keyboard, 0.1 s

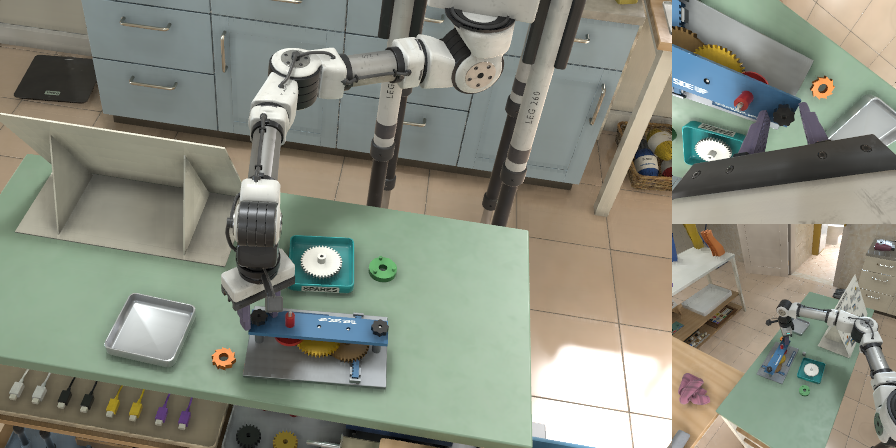R -68 1067 809, 0 100 0, -83 0 -55, 42. Base. Camera 2008, 4 72 69, 100 -6 0

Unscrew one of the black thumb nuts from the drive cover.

> x40
